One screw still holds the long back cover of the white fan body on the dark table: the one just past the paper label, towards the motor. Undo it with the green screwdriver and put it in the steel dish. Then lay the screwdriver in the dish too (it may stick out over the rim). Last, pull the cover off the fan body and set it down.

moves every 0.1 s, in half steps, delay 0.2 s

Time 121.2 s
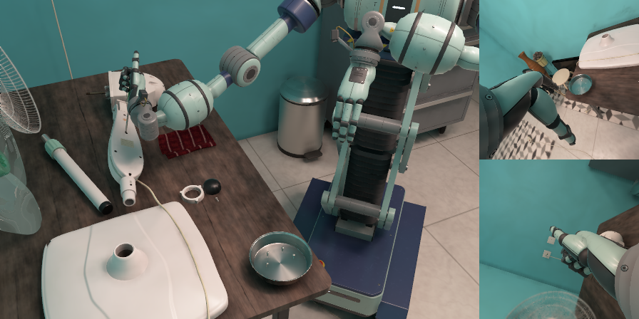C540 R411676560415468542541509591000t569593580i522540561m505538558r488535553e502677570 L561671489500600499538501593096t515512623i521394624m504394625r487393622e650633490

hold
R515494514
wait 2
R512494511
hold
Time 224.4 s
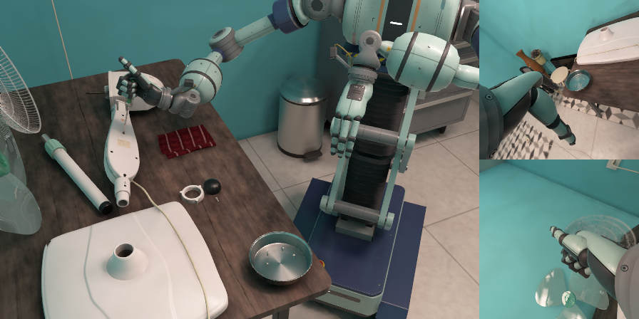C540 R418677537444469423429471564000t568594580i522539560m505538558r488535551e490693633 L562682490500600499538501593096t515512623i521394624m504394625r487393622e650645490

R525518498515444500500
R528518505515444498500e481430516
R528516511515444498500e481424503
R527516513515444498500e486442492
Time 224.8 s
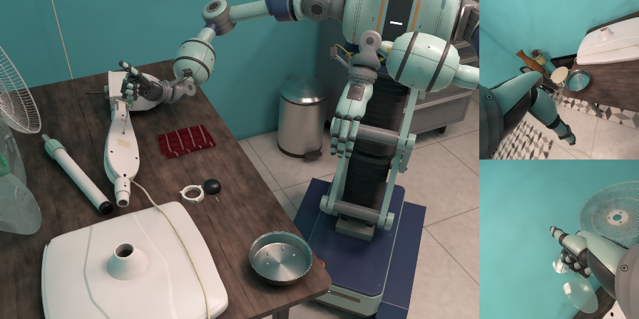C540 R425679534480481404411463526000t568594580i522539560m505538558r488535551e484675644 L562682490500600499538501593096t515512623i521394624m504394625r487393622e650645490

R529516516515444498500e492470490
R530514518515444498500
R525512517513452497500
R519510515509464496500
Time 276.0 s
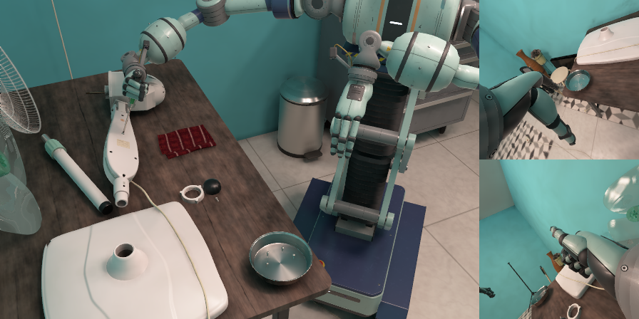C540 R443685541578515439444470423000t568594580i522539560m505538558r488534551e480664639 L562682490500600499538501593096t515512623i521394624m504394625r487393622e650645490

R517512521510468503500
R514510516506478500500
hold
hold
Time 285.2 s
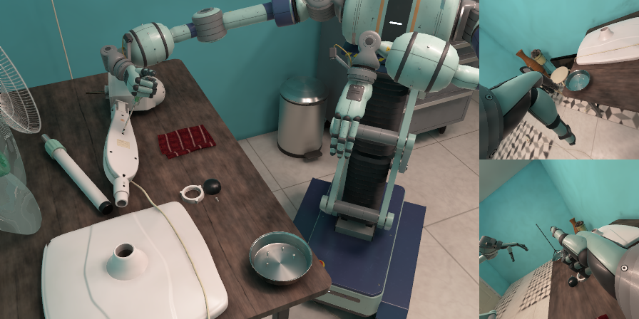C540 R449687551594531485490482402000t568594580i522539560m505537557r488534550e478669618 L561682489500600499538501593096t515512623i521394624m504394625r487393622e650645490

hold
hold
hold
hold
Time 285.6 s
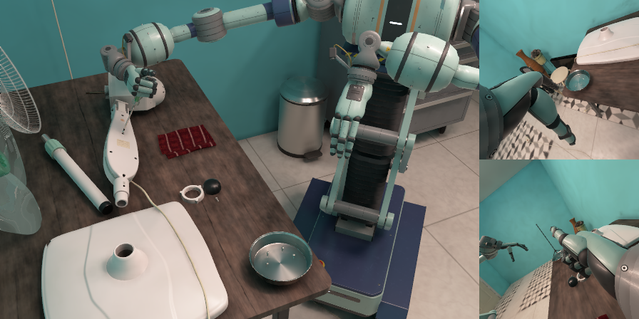C540 R449687551594531485490482402000t568594580i522539560m505537557r488534550e478669618 L561682489500600499538501593096t515512623i521394624m504394625r487393622e650645490

hold
hold
hold
hold
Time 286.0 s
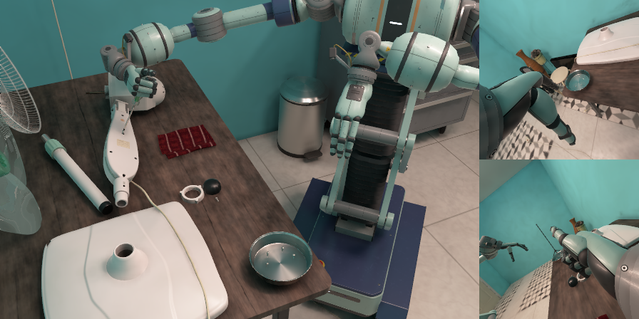C540 R449687551594531485490482402000t568594580i522539560m505537557r488534550e478669618 L561682489500600499538501593096t515512623i521394624m504394625r487393622e650645490

hold
hold
hold
hold
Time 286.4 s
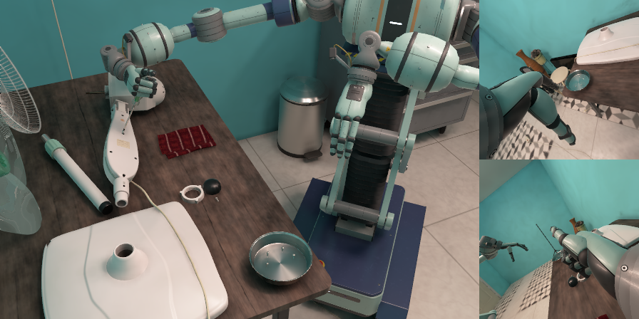C540 R449687551594531485490482402000t568594580i522539560m505537557r488534550e478669618 L561682489500600499538501593096t515512623i521394624m504394625r487393622e650645490

hold
hold
hold
hold
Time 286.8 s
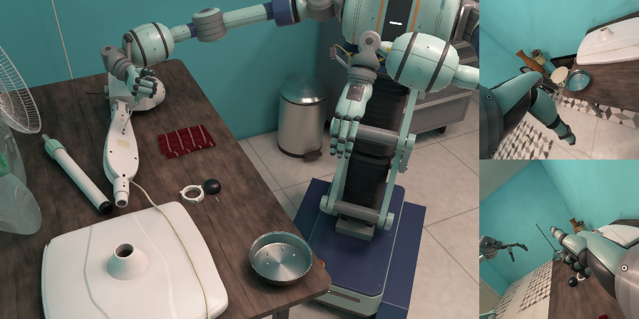C540 R449687551594531485490482402000t568594580i522539560m505537557r488534550e478669618 L561682489500600499538501593096t515512623i521394624m504394625r487393622e650645490

hold
hold
hold
hold
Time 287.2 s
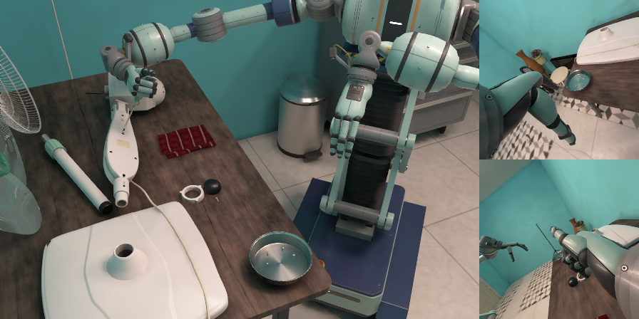C540 R449687551594531485490482402000t568594580i522539560m505537557r488534550e478669618 L561682490500600499538501593096t515512623i521394624m504394625r487393622e650645490

hold
hold
hold
hold
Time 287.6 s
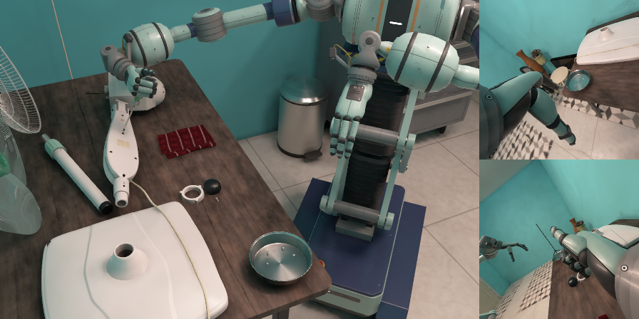C540 R449687551594531485490482402000t568594580i522539560m505537557r488534550e478669618 L561682490500600499538501593096t515512623i521394624m504394625r487393622e650645490

hold
R511492505
R515486504
R519480507
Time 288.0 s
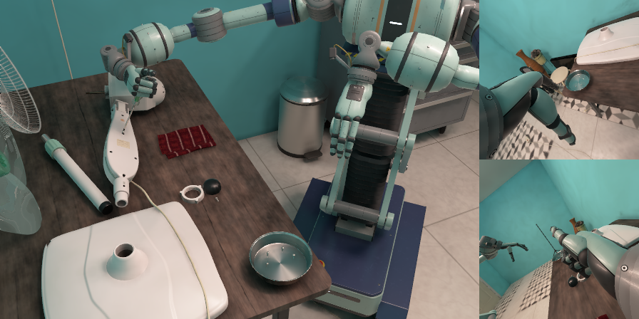C540 R450687551594530485490482402000t568594580i522539560m505537557r488534550e478669618 L561682489500600499538501593096t515512623i521394624m504394625r487393622e650645490

R521474508
R521464506498504499500
R520462501497508497500
R523474492497508497500
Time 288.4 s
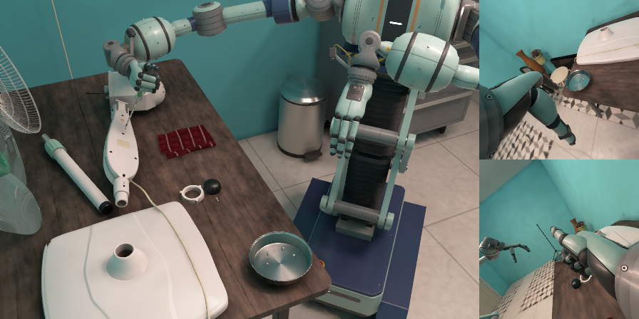C540 R452682551594531485490482402000t568594580i522539560m505537557r488534550e478666624 L561682490500600499538501593096t515512623i521394624m504394625r487393622e650645490

R526490478499506498500
R530496464499506498500
R534498457497508495500
R540498451497510495500 L509500498
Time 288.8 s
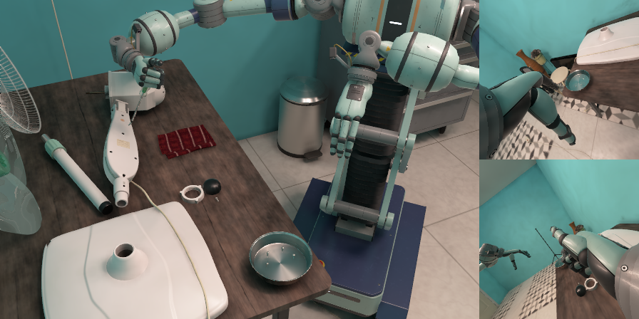C540 R457678546594528480485480403000t568594580i522539560m505537557r488534550e478663632 L561682490500600499538501593096t515512623i521394624m504394625r487393622e650645490

R545496446497512495500 L518500494
R549494438497512495500 L527502491
R551494431498514493500 L532504488
R554492427498514493500 L537506485
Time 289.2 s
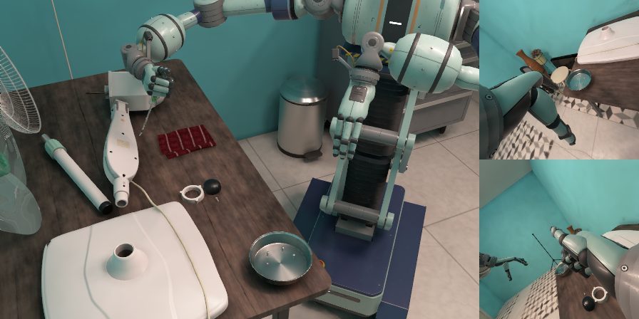C540 R465677534593524473477480405000t568594580i522539560m505537557r488534550e478663633 L564682488500600499538501593096t515512623i521394624m504394625r487393622e651645490

R555492425498514493500 L540506482
R557490424496514493500 L544506481
R560490421496516493500 L546506481
R561490417496516493500 L547506479
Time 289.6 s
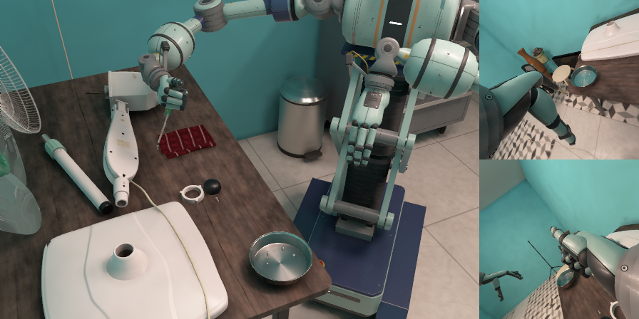C540 R476676516591518464467480408000t568594580i522539560m505537557r488534550e479666631 L572684484500600499538501593096t515512623i521394624m504394625r487393622e660647488

R562492415496516493500 L547506477e548508498
R562492413496518493500e504528429 L549508478e549506503
R562490413498518491500e502514420 L547506479
R563490411498516491500e506512415 L544506483
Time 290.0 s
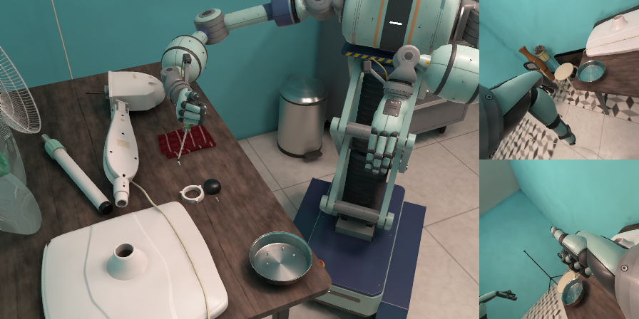C540 R489674497588512453456479413000t568594580i522539560m505537557r488534550e479672623 L582686479500600499538501593096t515512623i521394624m504394625r487393622e671648488

R565494411496516493500e512518408 L542506482
R562496413496518493500e519526404 L538506483
R562498415498518493500 L533504486
R561502417498516493500 L527504491
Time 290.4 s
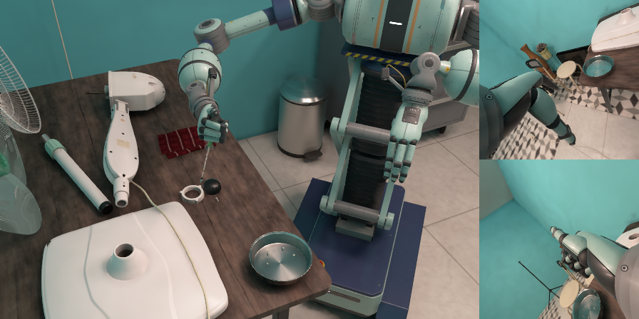C540 R502672477582505443445480419000t568594580i522539560m505537557r488534550e480675610 L591687474500600499538501593096t515512623i521394624m504394625r487393622e682649489

R559504416498516493500 L522502493
R559508418498516491500 L513500497
R558508422498516491500
R554512427498514493500
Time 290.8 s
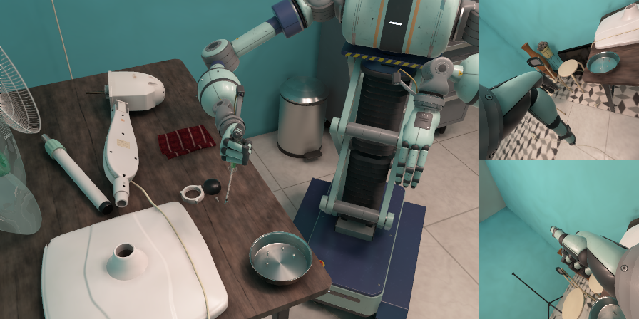C540 R514672457575499434435482426000t568594580i522539560m505537557r488534550e487683593 L596688472500600499538501593096t515512623i521394624m504394625r487393622e688650490

R551512431498514493500
R550514435498514493500
R549514438496514493500
R546516444498512493500
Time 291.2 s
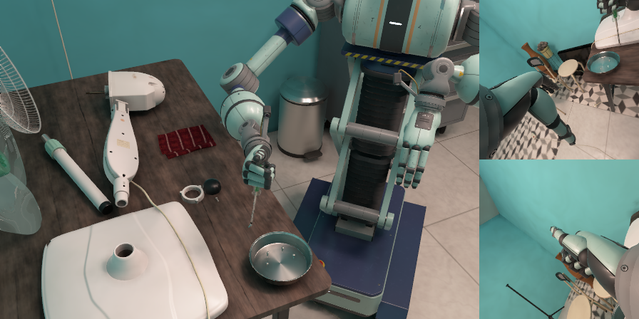C540 R525674441568493427427485434000t568594580i522539560m505537557r488534550e501694576 L596689472500600499538501593096t515512623i521394624m504394625r487393622e689650490

R541516447497512495500
R535512453497510495500
R535514462499508496500
R527508470499508496500
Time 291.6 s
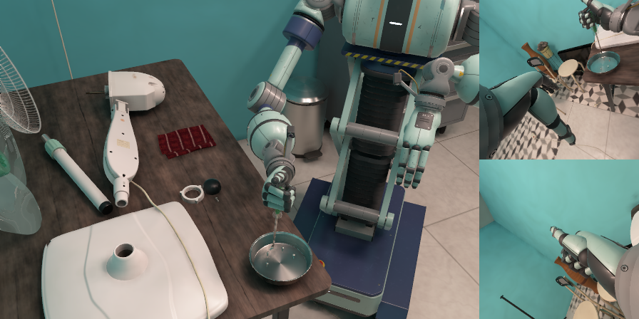C540 R534678427561489421420487441000t568594580i522539560m505537557r488534550e521702563 L596689472500600499538501593096t515512623i521394624m504394625r487393622e689650490

R520508478499508498500
R511502490
hold
hold
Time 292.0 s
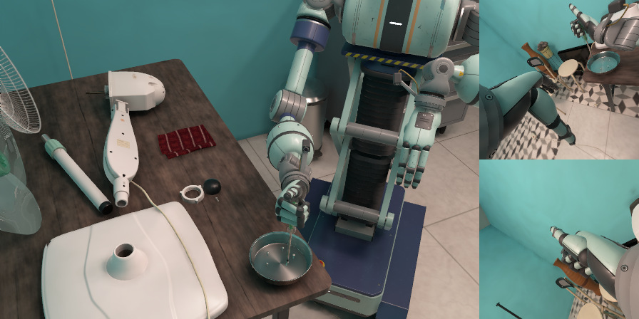C540 R539681420556486418417489445000t568594580i522539560m505537557r488534550e536704556 L596688472500600499538501593096t515512623i521394624m504394625r487393622e689650490

R498494506
hold
hold
L501498504
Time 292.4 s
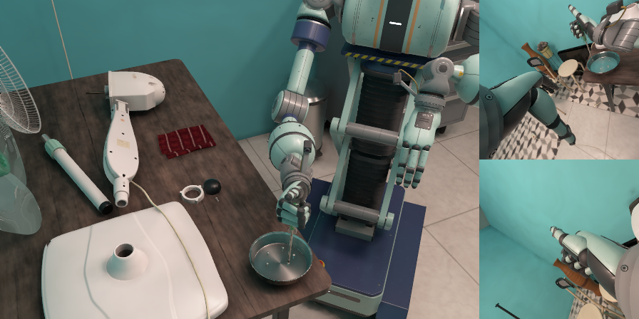C540 R539681420556487418417489445000t568594580i522539560m505537557r488534550e538704555 L596688472500600499538501593096t515512623i521394624m504394625r487393622e689650490

L500496506
hold
hold
L501498502
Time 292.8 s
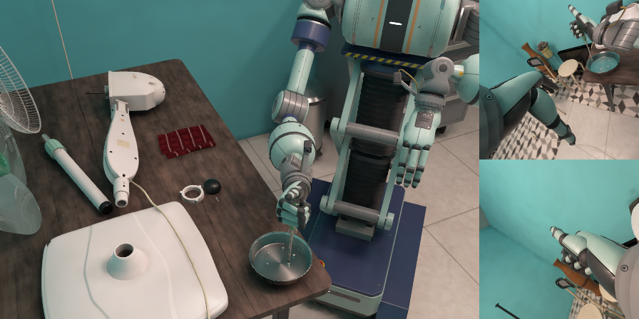C540 R539681420556486418417489445000t568594580i522539560m505537557r488534550e538704555 L596688472500600499538501593096t515512623i521394624m504394625r487393622e689650490

hold
hold
hold
hold
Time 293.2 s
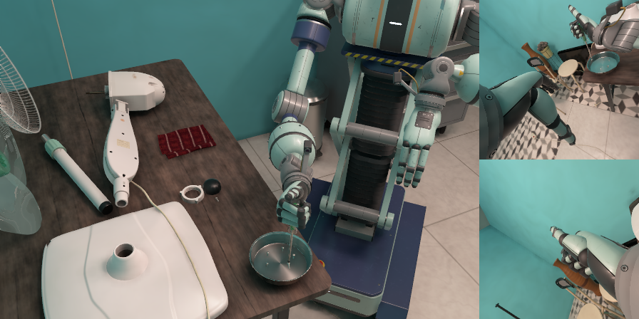C540 R539681420556486418417489445000t568594580i522539560m505537557r488534550e538704555 L596688472500600499538501593096t515512623i521394624m504394625r487393622e689650490

hold
hold
hold
hold
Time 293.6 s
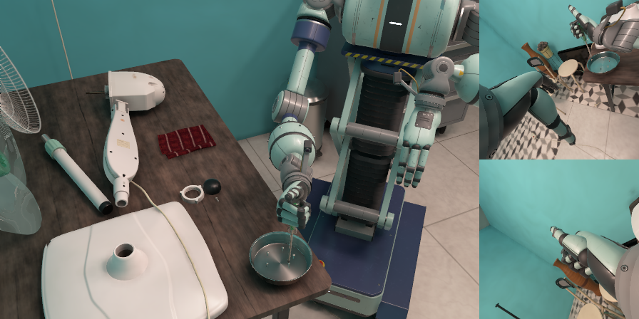C540 R539681420556486418417489445000t568594580i522539560m505537557r488534550e538704555 L596688472500600499538501593096t515512623i521394624m504394625r487393622e689650490

hold
hold
hold
hold
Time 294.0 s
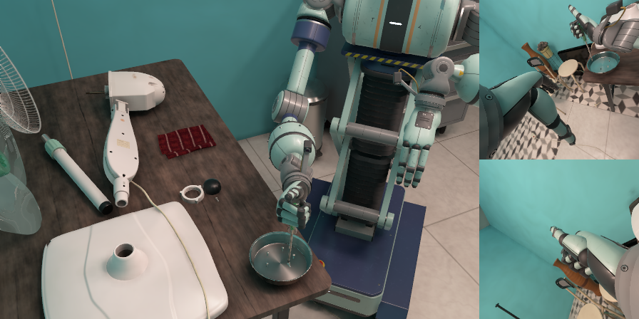C540 R539681420556486418417489445000t568594580i522539560m505537557r488534550e538704555 L596688472500600499538501593096t515512623i521394624m504394625r487393622e689650490

hold
hold
hold
hold
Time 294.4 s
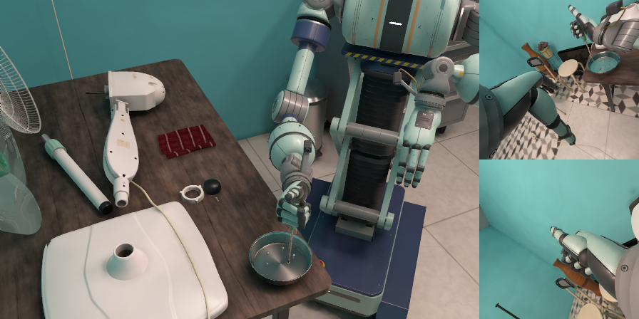C540 R539681420556486418417489445000t568594580i522539560m505537557r488534550e538704555 L596688472500600499538501593096t515512623i521394624m504394625r487393622e689650490

hold
hold
hold
hold
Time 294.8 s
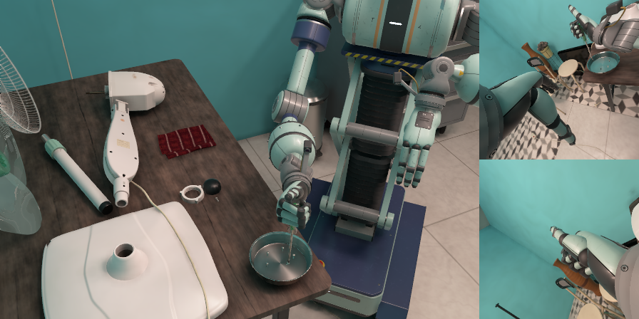C540 R539681420556486418417489445000t568594580i522539560m505537557r488534550e538704555 L596688472500600499538501593096t515512623i521394624m504394625r487393622e689650490

hold
hold
hold
hold
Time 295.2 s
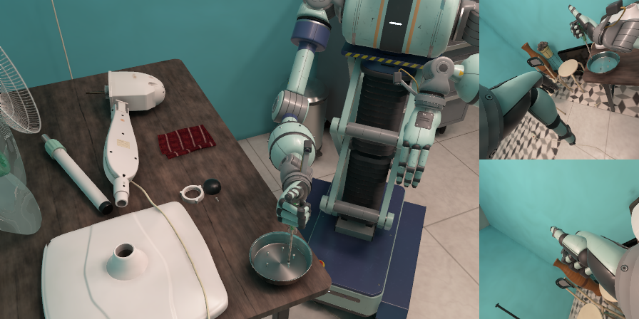C540 R539681420556486418417489445000t568594580i522539560m505537557r488534550e538704555 L596688472500600499538501593096t515512623i521394624m504394625r487393622e689650490

hold
hold
hold
hold
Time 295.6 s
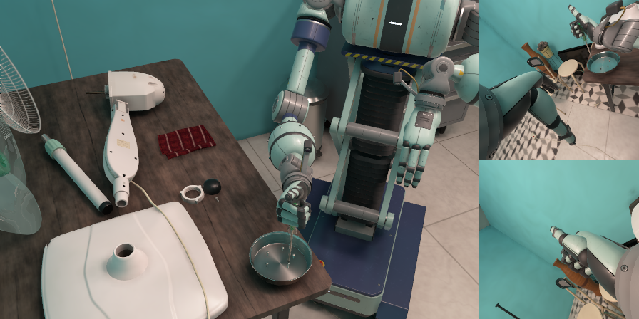C540 R539681420556486418417489445000t568594580i522539560m505537557r488534550e538704555 L596688472500600499538501593096t515512623i521394624m504394625r487393622e689650490

hold
hold
hold
hold
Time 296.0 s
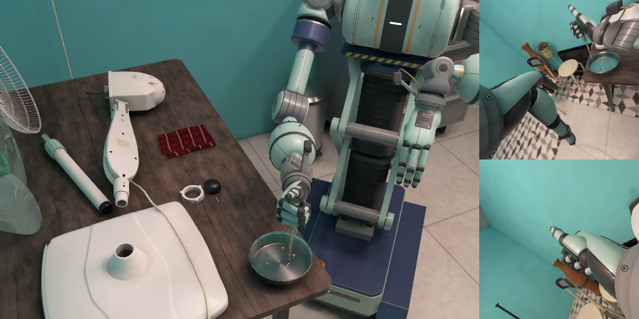C540 R539681420556486418417489445000t568594580i522539560m505537557r488534550e538704555 L596688472500600499538501593096t515512623i521394624m504394625r487393622e689650490

hold
hold
hold
hold
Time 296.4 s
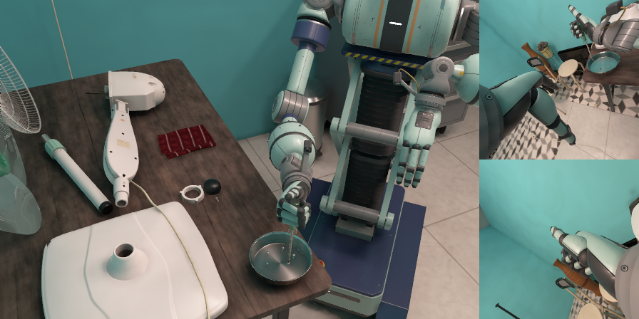C540 R539681420556486418417489445000t568594580i522539560m505537557r488534550e538704555 L596688472500600499538501593096t515512623i521394624m504394625r487393622e689650490

hold
hold
hold
hold
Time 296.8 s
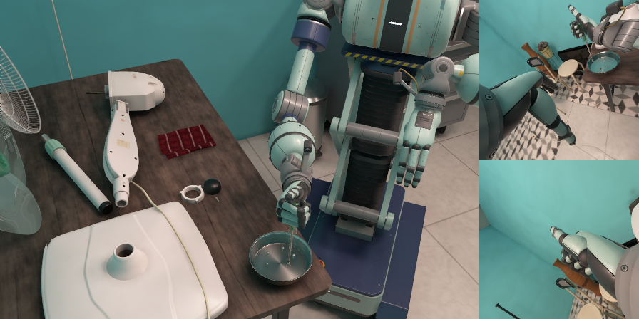C540 R539681420556486418417489445000t568594580i522539560m505537557r488534550e538704555 L596688472500600499538501593096t515512623i521394624m504394625r487393622e689650490

hold
hold
hold
hold
